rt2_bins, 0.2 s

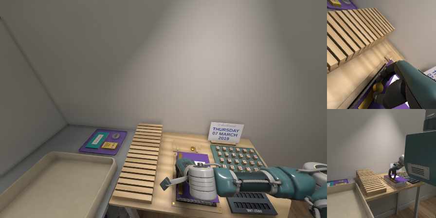R 390 -81 76, 0 -1 -100, 99 14 0, 23, tips 16 27 124, 24 65 125, 6 65 124, -10 43 56, -22 42 51. Base. Camera 142 -2 608, 84 0 -55, 0 -100 0

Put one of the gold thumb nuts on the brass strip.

0 127 128 128 128 128 207 183 128 126 128 128 129 128 128 130 128 128 128 128 128 128 128 128 128 128
